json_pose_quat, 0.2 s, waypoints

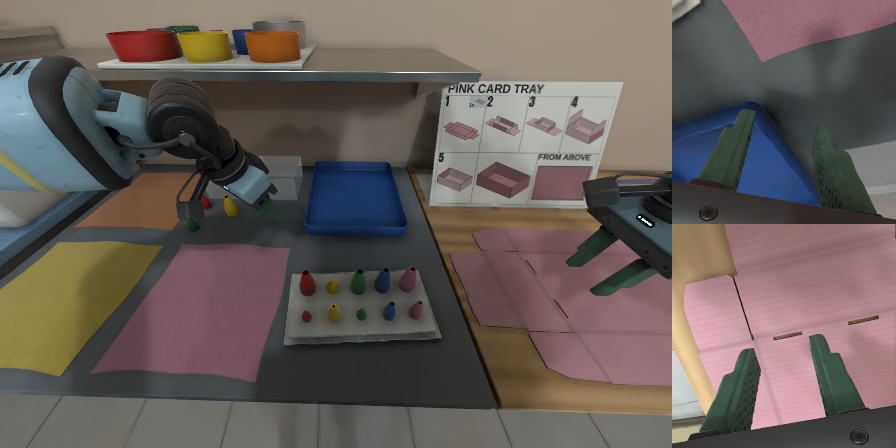R 412 -367 112, 1 1 -100, 100 1 1, 38. L 547 145 102, 28 -22 -94, 61 80 0, 43. Base. Head 2 44. Camera 216 2 393, 72 2 -70, 3 -100 0
{"right": {"position": [0.412, -0.367, 0.112], "rotation": [0.001, 0.703, 0.711, 0.005], "gripper": 0.038}, "left": {"position": [0.547, 0.145, 0.102], "rotation": [0.168, 0.315, 0.932, -0.059], "gripper": 0.043}, "base": [0.000, 0.000, 0.000], "head": [0.029, 0.770]}

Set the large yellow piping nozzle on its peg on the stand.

{"left": {"position": [0.565, 0.173, 0.099], "rotation": [0.172, 0.253, 0.951, -0.048]}}
